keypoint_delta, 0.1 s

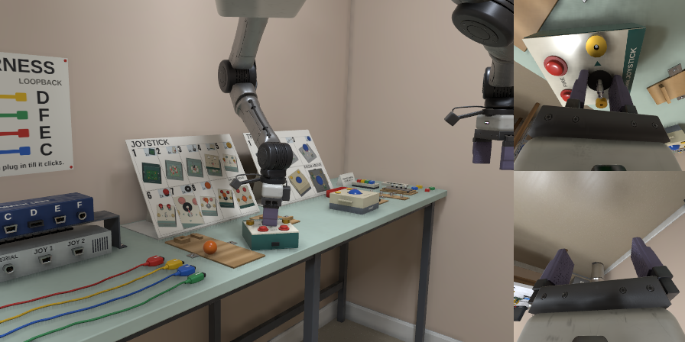R 538 115 938, 0 100 0, -5 0 100, 94. L 39 300 1108, -6 100 3, 4 -3 100, 36. Base. Camera 362, 0 15 99, 100 -1 0

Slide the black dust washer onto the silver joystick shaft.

R500500500 L500500500501499515499500485 B500500500
